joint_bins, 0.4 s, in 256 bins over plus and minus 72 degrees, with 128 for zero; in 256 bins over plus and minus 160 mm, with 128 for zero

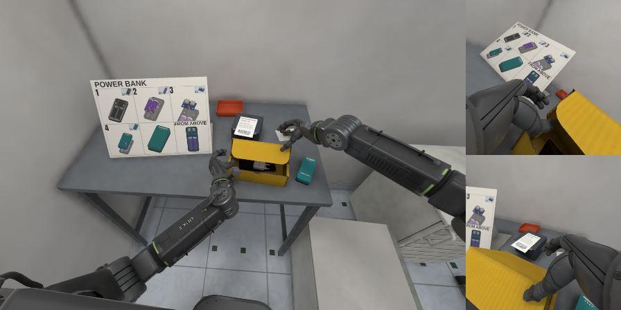R joints 63 43 -75 90 63 -35 59, 610 -99 1024, 0 59 -81, 100 4 2, 74, tips 13 -5 104, 20 82 105, 6 82 105, -8 34 56, -18 33 50. L joints 11 12 -43 97 -53 -60 152, 566 75 963, 86 -40 -32, -43 -90 -2, 26, tips 13 -20 104, 20 -59 105, 5 -59 105, -8 -34 54, -19 -34 49. Torso joints 836. Base. Head 7 50. Camera 129 8 1501, 63 8 -77, 12 -99 0

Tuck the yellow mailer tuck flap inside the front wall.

128 128 128 127 128 128 127 221 128 129 128 128 128 128 128 128 128 128 128 128 128 128 128 133 154 127 148 163 136 101 127 128 132 128 128 124 128 128 125 128 128 128 128 129 129 129 129 128 128 128 128 128
